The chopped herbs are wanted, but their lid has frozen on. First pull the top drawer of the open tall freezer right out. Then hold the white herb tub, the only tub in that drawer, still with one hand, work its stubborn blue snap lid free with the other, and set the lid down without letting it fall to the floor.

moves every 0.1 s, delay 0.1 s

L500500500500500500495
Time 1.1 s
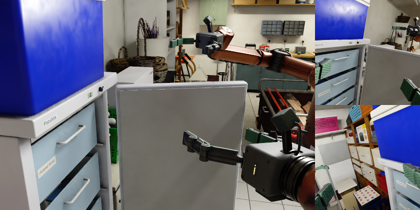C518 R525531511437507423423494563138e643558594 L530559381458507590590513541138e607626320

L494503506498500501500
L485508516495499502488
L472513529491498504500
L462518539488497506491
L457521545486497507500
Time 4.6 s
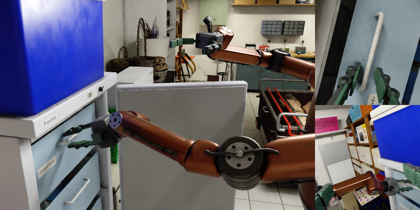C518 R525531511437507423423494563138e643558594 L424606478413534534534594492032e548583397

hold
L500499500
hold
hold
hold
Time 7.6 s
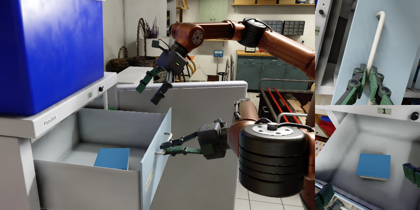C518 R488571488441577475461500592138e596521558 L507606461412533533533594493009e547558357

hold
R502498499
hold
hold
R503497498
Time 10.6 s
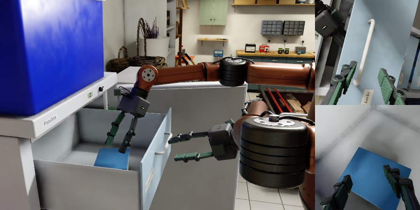C518 R463612481460583462432500573070e573557531 L516606460414534537534594492050e547554357

hold
hold
hold
R499508499
R498516499
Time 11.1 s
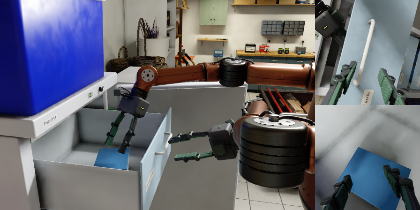C518 R462613481460583462432500573070e572557530 L516606460414534537534594492050e547554357

R497524498
R497523498500501500500
R499517496500505500500
R501508495501510500500
R503504493502515499500
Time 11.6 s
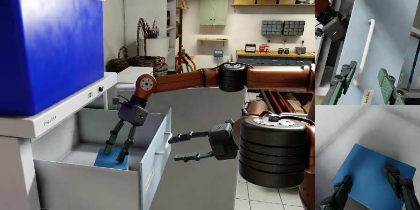C518 R461620480458583464435500576071e572561529 L516606460414534537534594492050e547554357

R503504490502519497500
R503504488502521497500
R503504487502522497500
R504504487501522497500
R504504488501522497500
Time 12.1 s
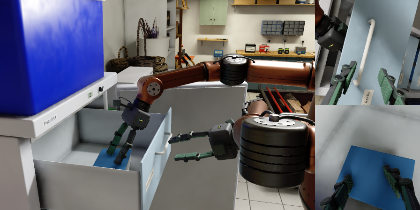C518 R462620476453585478457500590070e572554528 L516606460414534537534594492050e547554357

R504504488501522496500
R503504489501523496500
R503504489501523496500
R503504489500523497500
R504504489500522497500
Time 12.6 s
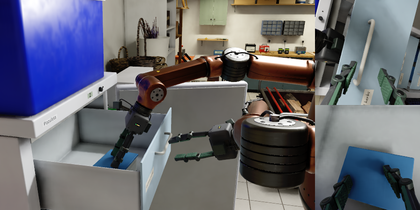C518 R464620471453588496492500600071e570547515 L516606460414534537534594492050e547554357

R503504490500522497500
R503504490500520496500
R503502491500517497503
R502492494500511498500
R501481497
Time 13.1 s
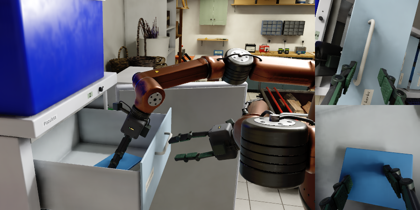C518 R465620467457590508517500599074e569547505 L516606460414534537534594492050e547554357

R500479500
R501485501
hold
hold
hold
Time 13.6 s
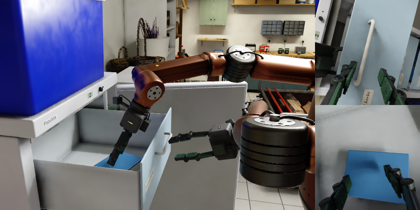C518 R465615467457590509520500598074e569545502 L516606460414534537534594492050e547554357

hold
R501500502499495501540
R502500503499490501540
R502502506499484502540
R502502506499481502540
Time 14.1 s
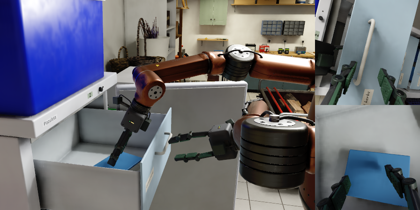C518 R465615468456590504510501599085e569544508 L516606460414534537534594492050e547554357

R502502507499478503540
R503501506498477503540
R503501507498477503536
R503502507498478503500
R502502508498478503500
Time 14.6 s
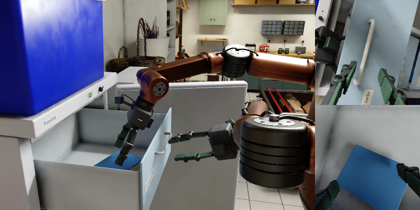C518 R466616470453588489481502598125e571545520 L516606460414534537534594492050e547554357

R502503507498478503500
R502502507498478503500
R503502506498477504500
R502502507498477504500
R503502507498477504500
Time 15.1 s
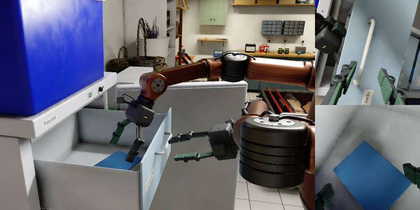C518 R467617473456585472449503586138e573552531 L516606460414534537534594492050e547554357

R503502508499478503500
R503502507499478503500
R503503506499478503500
R503504505498478503500
R502509505499482503500
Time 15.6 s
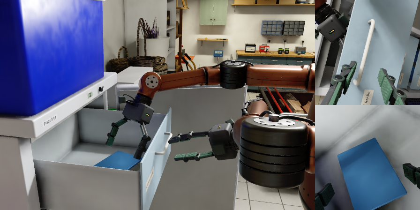C518 R468618476464583457424501565138e574560534 L516606460414534537534594492050e547554357

R501514504499487502495
R501518502
R501519501500497501460 L500498500501500500505
R501514499500499500462 L499492499504498499500
R500507500 L497485498509495498512
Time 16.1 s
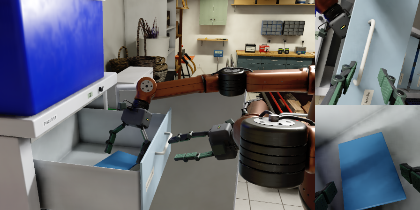C518 R468625478470581450415500552123e573568531 L516605460414534537534594493053e547554357

L496478497514492497500
L495474496517491496508
L494473496519490496500
L494475496520489497511
L495479496520489498500e498506503
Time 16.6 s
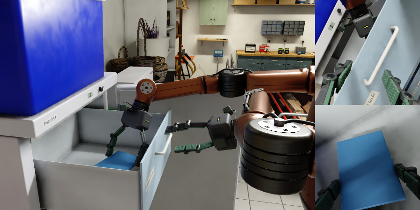C518 R468625478470581450415500552115e573568530 L514595459411530533538590521072e547556355

L496482496520489499511e498498507
L496484496520489499500e498479512
R500499500e500498500 L496487496520489500510e496468517
R500494499e501493501 L496491496520489500500e497463522
R500487498500502500500e501487504 L496491496520490500511e499465524
